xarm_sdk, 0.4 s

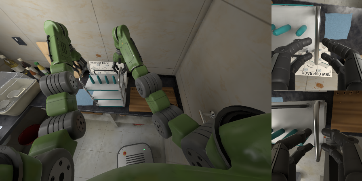R 637 23 427, 3 17 -99, -17 -97 -17, 19, tips 19 -17 147, 18 18 147, -18 17 146, -18 -17 147. L 676 302 443, 0 0 -100, 17 99 0, 19, tips 18 18 146, 18 -18 146, -18 -17 146, -18 18 147. Base. Camera 108 -12 895, 57 -9 -82, -16 -99 0
right.set_servo_cartesian([637.4, 23.1, 427.0, -170.3, 0.0, -10.0])
right.set_gripper_position(128)
right.move_thumb(18.5, -17.1, 146.8)
right.move_index(18.4, 17.9, 147.0)
right.move_middle(-18.4, 17.1, 146.3)
right.move_ring(-18.4, -17.2, 146.6)
left.set_servo_cartesian([675.9, 302.5, 442.9, -179.9, 0.0, 170.4])
left.set_gripper_position(130)
left.move_thumb(18.3, 17.7, 146.4)
left.move_index(18.4, -17.6, 146.3)
left.move_middle(-18.4, -16.9, 146.2)
left.move_ring(-18.4, 17.7, 146.6)
base.move(0.0, 0.0, 0.0)

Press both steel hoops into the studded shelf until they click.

right.set_servo_cartesian([627.9, 28.0, 433.7, -180.0, -0.1, -9.9])
right.set_gripper_position(126)
right.move_thumb(18.5, -16.4, 146.8)
right.move_index(18.4, 17.2, 147.1)
right.move_middle(-18.4, 17.5, 146.3)
right.move_ring(-18.4, -17.4, 146.5)
left.set_servo_cartesian([675.8, 303.8, 433.2, -180.1, -0.1, 169.9])
left.set_gripper_position(132)
left.move_thumb(18.3, 17.9, 146.6)
left.move_index(18.4, -17.9, 146.4)
left.move_middle(-18.4, -17.3, 146.3)
left.move_ring(-18.4, 17.5, 146.2)
